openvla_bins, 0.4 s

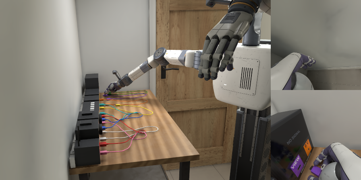R -229 20 1745, -73 68 9, -16 -29 95, 14, tips 15 26 124, 15 68 125, 7 42 73, -10 40 66, -21 40 59. L 202 -50 556, 2 96 29, 77 -20 61, 96, tips 15 12 123, 21 -106 124, 4 -106 125, -13 -107 122, -28 -104 102. Base. Camera 551, -2 -96 -29

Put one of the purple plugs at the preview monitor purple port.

133 127 127 130 131 119 65 128 122 128 128 134 128 128 128 128 128 128 128 128 127 128 128 128 128 128 128 128 255 128 128 128 128 128 128 128 128 128 128 128 128 128 128 128 128 128 128
